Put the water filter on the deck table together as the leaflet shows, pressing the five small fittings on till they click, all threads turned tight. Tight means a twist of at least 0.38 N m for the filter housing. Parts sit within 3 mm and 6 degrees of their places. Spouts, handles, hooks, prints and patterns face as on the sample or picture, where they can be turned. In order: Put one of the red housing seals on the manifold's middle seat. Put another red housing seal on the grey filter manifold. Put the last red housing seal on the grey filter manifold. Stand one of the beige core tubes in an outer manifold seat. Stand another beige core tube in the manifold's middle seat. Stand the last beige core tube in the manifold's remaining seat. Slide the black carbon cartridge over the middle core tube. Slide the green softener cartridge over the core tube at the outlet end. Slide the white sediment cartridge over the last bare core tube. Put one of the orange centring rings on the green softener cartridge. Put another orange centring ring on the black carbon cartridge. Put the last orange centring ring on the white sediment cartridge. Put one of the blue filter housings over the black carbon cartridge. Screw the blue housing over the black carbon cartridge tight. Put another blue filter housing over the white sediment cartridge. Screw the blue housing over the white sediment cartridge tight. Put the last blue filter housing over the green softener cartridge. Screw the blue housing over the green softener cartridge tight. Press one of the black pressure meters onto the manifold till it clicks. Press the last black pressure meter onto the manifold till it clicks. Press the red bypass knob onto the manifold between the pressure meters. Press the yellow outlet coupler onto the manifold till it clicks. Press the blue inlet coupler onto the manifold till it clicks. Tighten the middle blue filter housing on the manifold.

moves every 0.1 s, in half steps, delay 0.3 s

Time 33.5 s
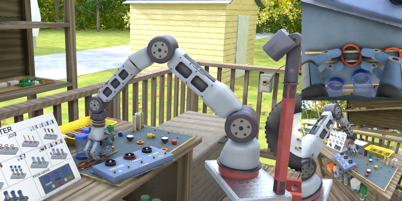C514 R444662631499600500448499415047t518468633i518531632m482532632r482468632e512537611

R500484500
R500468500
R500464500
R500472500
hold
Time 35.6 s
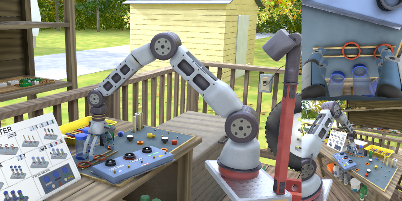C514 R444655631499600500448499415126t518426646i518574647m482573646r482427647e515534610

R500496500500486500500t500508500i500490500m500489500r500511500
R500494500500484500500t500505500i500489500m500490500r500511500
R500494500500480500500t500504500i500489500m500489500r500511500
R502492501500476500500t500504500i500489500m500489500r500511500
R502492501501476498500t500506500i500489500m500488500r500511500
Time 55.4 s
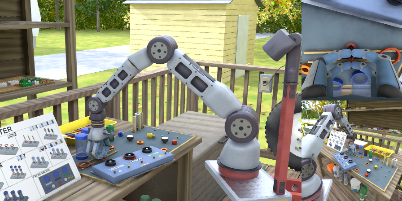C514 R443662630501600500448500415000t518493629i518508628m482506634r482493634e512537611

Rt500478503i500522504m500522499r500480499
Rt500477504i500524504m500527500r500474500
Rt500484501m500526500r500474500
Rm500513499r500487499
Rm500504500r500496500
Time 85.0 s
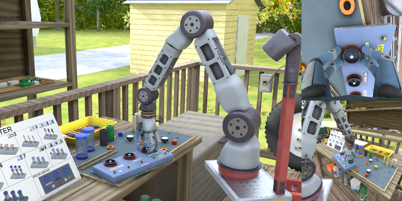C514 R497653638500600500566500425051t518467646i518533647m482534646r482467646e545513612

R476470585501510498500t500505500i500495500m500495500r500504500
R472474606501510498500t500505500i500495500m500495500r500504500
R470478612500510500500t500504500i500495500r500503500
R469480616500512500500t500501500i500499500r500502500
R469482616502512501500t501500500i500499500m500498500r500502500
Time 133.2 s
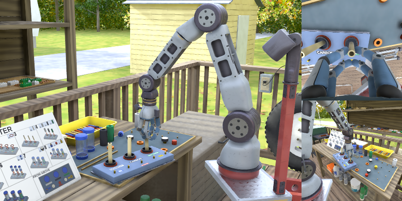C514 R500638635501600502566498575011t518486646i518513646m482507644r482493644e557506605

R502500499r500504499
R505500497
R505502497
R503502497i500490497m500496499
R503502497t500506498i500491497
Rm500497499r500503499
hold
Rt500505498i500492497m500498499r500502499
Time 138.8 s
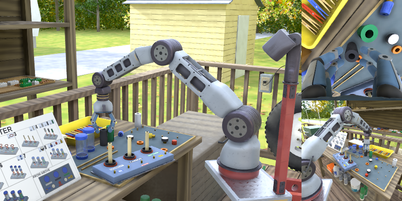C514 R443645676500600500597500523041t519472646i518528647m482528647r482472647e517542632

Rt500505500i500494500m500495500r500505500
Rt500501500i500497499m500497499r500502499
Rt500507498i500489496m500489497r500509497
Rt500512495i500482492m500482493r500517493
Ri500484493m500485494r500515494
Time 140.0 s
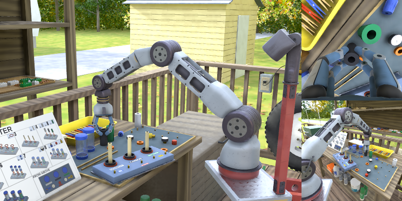C514 R443647676500600500597500523012t519486646i518514645m482513645r482486646e516543632

R505460491
R513442477
R524430463
R533418447
R538412438
R539410433
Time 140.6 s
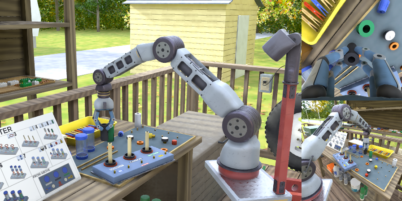C514 R445638673500600500597500523012t519486646i518514645m482513645r482486646e519539630

R542416429
R549436421t499509496i500485494m500487494r500515493
R555458410t499510495i500483493m500485493r500517492
R559480401t499510496
R560494399t500511496i500482493m500484493
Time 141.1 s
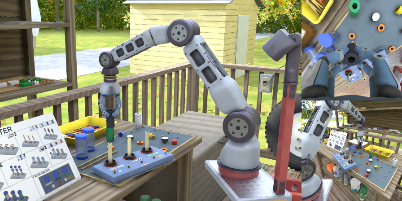C514 R455616655500600501597500523012t519486646i518514645m482513645r482486646e533521617

R560506399t500512495i500481492m500482492r500519492
R559510401t500513495
R555510410t500512495m500483493r500518492
R546508424t500511495i500482492m500484493r500517492
R532506449t499510496i500484493m500485494r500516493
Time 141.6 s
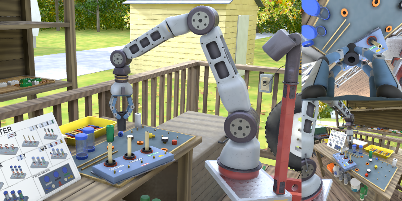C514 R469612632500600501597500523012t519486645i518514646m482513645r482486645e550509602

R519504470t499509496m500486494r500515493
R508502486i500485494m500487495r500515494
R504500493r500514494
hold
hold
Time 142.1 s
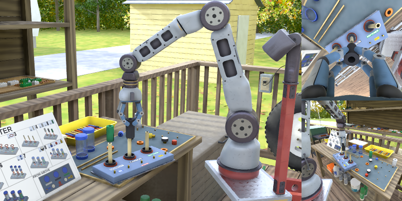C514 R480614614500600500597500523012t519486646i518514646m482513645r482486645e560504595

R498500499
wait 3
R499500502
R498500506
R497500510
R497500511
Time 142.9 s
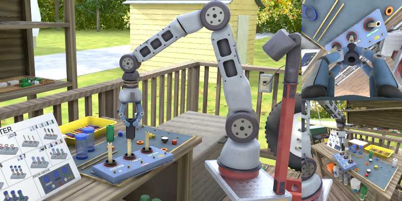C514 R480614614500600500597500523012t518486646i518514646m482513645r482486645e560504595

R497502511
R497502511
R497500511
R497500511
R497502510
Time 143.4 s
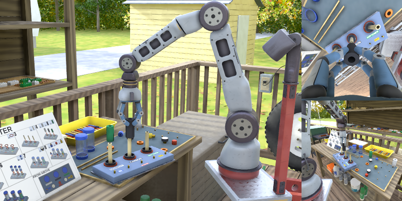C514 R479615616500600500597500523012t518486646i518514646m482513645r482486645e559504596

R497502510
R498504508
R498508506
R499510502
R500510500
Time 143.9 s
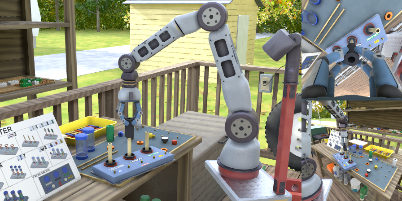C514 R478615619500600500597500524012t518486646i518514646m482513645r482486645e558505597

R500500500
R500496500
hold
hold
hold
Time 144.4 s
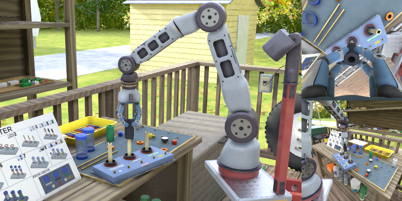C514 R478617619500600500597500523012t518486646i518514646m482513645r482486645e556505597

hold
hold
R500498500
R501496498
R501496498
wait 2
R500504500
R500508500
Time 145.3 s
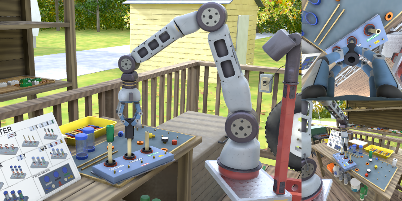C514 R478616619500600500597500523012t518486646i518514646m482513645r482486645e557505597

R500510500
R500500500
hold
hold
hold
hold
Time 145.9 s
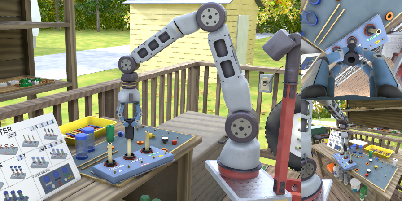C514 R478616619500600500597500523012t518486645i518514646m482513645r482486645e557505597

hold
Rm500486494r500515494
R502498501
R502496501
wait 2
R500502500
R500506500
R500508500
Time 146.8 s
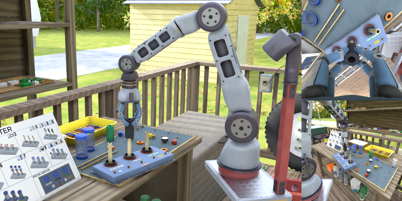C514 R479616619500600500597500523012t518486645i518514646m482513645r482486645e557505597

R500508500
hold
hold
hold
R499520502
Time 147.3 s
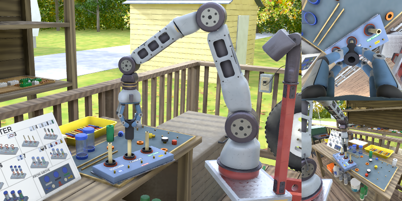C514 R479618619500600500597500523012t518486645i518514646m482513645r482486645e556505597

R499540502
R500554500
R500554500
R498554499
R500550500
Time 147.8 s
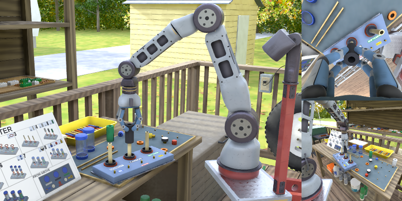C514 R478623619500600500597500523012t518486645i518514646m482513645r482486645e554506598

R500542500
R500532500
R500524500
R500522500
R500518500
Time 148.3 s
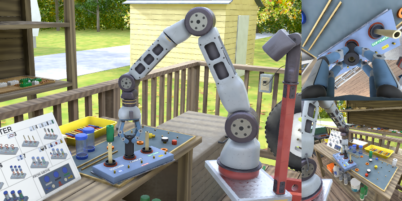C514 R478635619500600500597500524012t518486645i518514646m482513645r482486645e547510600

R500512500
hold
hold
R500504500t500507497i500488495m500489495r500512495
R500502500t500502500i500496499m500496499r500504499
Rt500499500i500501500m500501500r500499500
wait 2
Rt500499500i500501500m500501500r500499500
Rt500497500i500503500m500503500r500497500
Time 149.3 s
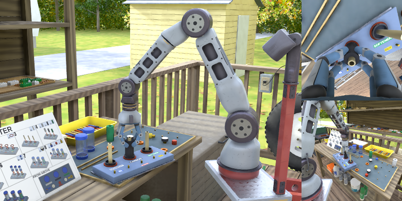C514 R478640619500600500597500524015t519484646i518515646m482514645r482485645e544511601

Rt500492500i500509500m500509500r500492500
Rt500487501i500513501m500514501r500487501
Rt500491501i500510501m500510501r500490501
Rt500496501i500505501m500505501r500495501
R500484500i500501500
R500460500m500501500r500499500
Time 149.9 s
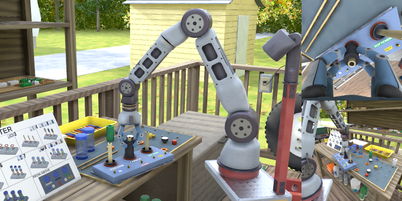C514 R478640619500600500597500524030t519477646i518522646m482522646r482478646e544511601

R489450524t500499500i500501500m500502500r500498500
R476454559
R464474590r500499500
R457494606
R452510615
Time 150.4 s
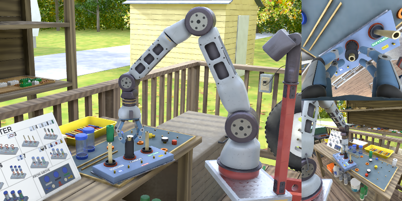C514 R478634621500600500597500524039t519473647i518527647m482527646r482472646e547509601

R452512617
R452512617
R452510617
R452510617
R452512615
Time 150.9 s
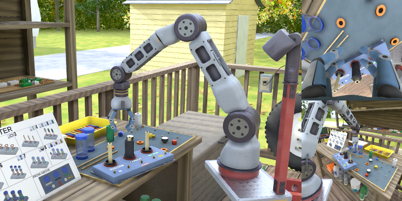C514 R466632649501600499597500523041t519472647i518528647m482529646r482471646e537517614

R455512607
R460510599
R468508576
R479506550
R487502528
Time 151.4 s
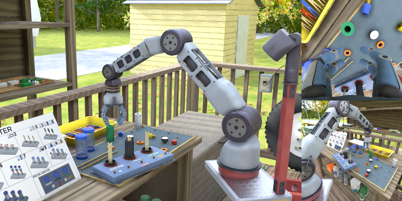C514 R454635679501600499597500524041t519472647i518528647m482529646r482471646e525533631

R494500513
R499500504
hold
hold
hold
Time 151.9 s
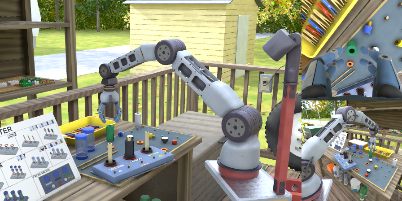C514 R449636692500600500597500523041t519472647i518528647m482529646r482471646e521543639

hold
R500516500
R500530500
R501542498
R501540498t500502500i500498500m500499500r500501500
R500536500t500506500i500494500m500495500r500505500
R500524500t500509500i500491500m500492500r500508500
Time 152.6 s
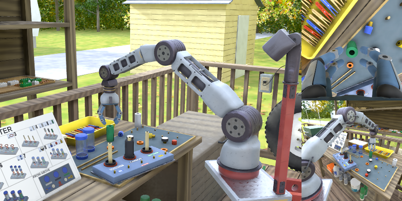C514 R449639692500600500597500523041t519472647i518528647m482529646r482471646e520544639

R500512500t500511500i500489500m500489500r500511500
Rt500505500i500494500m500490500r500510500
R500500500t500505500i500494500m500495500r500505500
Rt500501500i500498500m500499500r500501500
Rt500507497i500490496m500493497r500507497
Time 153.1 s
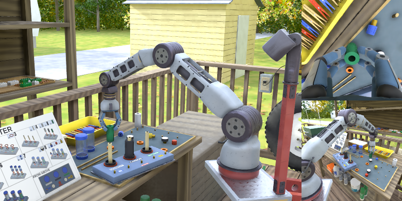C514 R449647692500600500597500523024t519480647i518520647m482522647r482478646e519546640

Rt500511495i500484493m500485494r500514494
Ri500486494
Ri500487495
hold
Rt499509497
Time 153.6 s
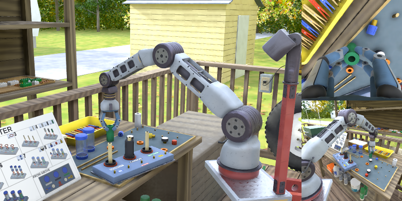C514 R449647692500600500597500523013t519485646i518514646m482515646r482485645e519546640

hold
hold
R503480497
R507456492
R519436479
R530430463
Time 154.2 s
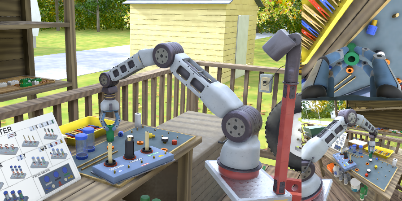C514 R449647692500600500597500523012t519486646i518514645m482514645r482486645e519546640

R542418450t500511495i500485494m500485494r500514494
R549412442t500513495i500483493m500483493r500516494
R553408437t500514494i500483492m500482492r500517493
R556414433t499513494
R564436426i500483493m500483493r500516494
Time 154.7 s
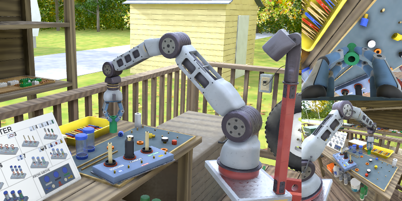C514 R454633686500600500597500523012t519486646i518514645m482514645r482486645e527533633

R571462417t499512495i500484493m500484493r500515494
R575484410
R578496409t499511496m500485494r500514494
R579504407t499511495i500485494
R576508408r500513494
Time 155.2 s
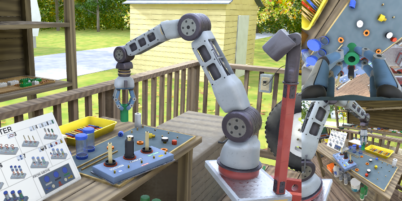C514 R471612665500600500597500523011t519486646i518513645m482514645r482487645e545514617

R569508417t499511495i500486494m500486494
R559508430
R542506452
R526504470t499509496i500488495m500488495r500510496
R513502485t500508497i500490496m500489496r500508497
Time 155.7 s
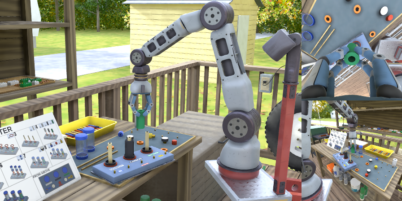C514 R491613641500600501597500523011t519486646i518513646m482514645r482487645e564504602

R504500493t500507497m500490496
R501500498
Rt499508497
hold
hold
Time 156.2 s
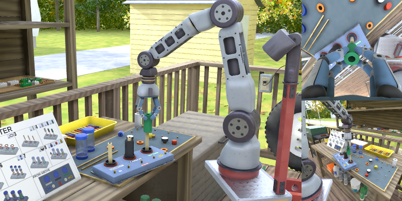C514 R498614634500600500597500523012t519486646i518514646m482515645r482486645e571502597

hold
R499500502
R500500506
R499500510
R498500512
R497502511
R497502510
R497502510
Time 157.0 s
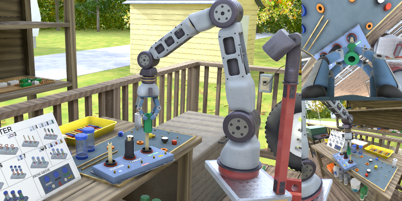C514 R498614635500600500597500523012t519486646i518514646m482515645r482486645e570502598

R499500510
R500504508t499509496m500489495r500510496
R501508504t499510495i500487495m500487494r500512495
R499510502t499512495i500485494m500485494r500514494
R500510500t500513494i500483493m500483493r500516493
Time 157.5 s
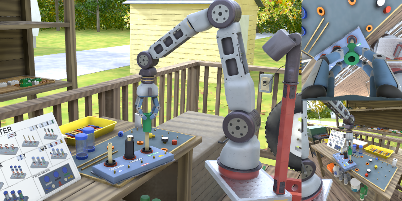C514 R497614637500600500597500523012t519486646i518514646m482515645r482486645e569502599

R500508500t500514494i500482492m500481492r500517493
hold
Rt499514494r500517492
hold
hold
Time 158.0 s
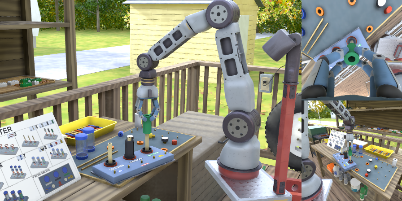C514 R497617638500600500597500523011t519486645i518513645m482514645r482487645e567503600

R500518500t499513495i500483493m500483493r500515494
R500540500
R500552500
R500554500t499510496i501487495m501487495r501512496
R499554502t499507497i501491497m501491497r501508497
R500552500i501492497m501492497r501507497
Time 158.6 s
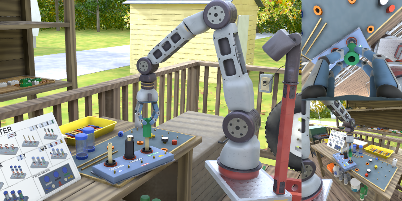C514 R497621638500600500597500523011t519487646i518513646m482514645r482487645e565503601

R500540500t499506497i501492497m501492497r501507497
R500532500i501492497m501492497r501506498
R502524501i501492497
R500522500t499508497i501491496m501490496r501508497
R500516500i501490496m501489496r501509497
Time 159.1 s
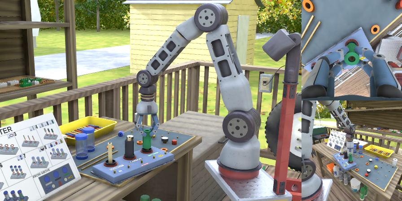C514 R497634638500600500597500523012t519486646i518514646m482515646r482486645e558506605

R500512500t500509496i501490496r501510496
Ri501490496r501510496
R500502500i501489496m501488495r501510496
Rt499511495i501486494m501485493r501513494
Rt499513494i501483492m501482492r501516493
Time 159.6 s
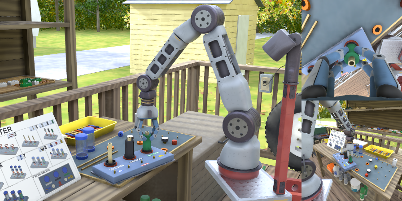C514 R497639638500600500597500524012t519486646i518514646m482515645r482486645e554507607

Rt499510496i500486494m500486494r500513495
Rt500503499i500495499m500495499r500504499
R500500500t500499500i500501500m500501500r500499500
Ri500501500r500499500
Rt500499500i500501500m500501500r500499500
Rt500499500i500501500m500501500r500499500
Rt500497500i500503500m500503500r500497500
Rt500492500i500509500m500508500r500492500
Rt499490501i500513501m500512501r500487501
Ri500510501m500508501r500490501
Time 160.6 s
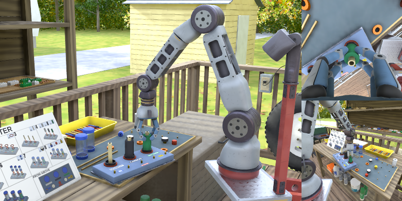C514 R497639638500600500597500524016t519484646i518516646m482516645r482484645e554507607

Ri500505501r500495501
R500496500i500501500
R500476500
R499456504500496500500t500498500i500501500m500502500r500499500
R496448526500478500500
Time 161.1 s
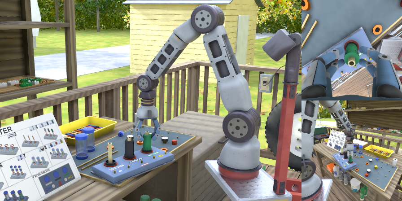C514 R497639638500600500597500524037t518474647i518527647m482526646r482473646e554507607

R493456550500456500500t500498500
R491474570500440500500r500499500
R489494578500432500500
R490506583500428500500
R490508583502426501500
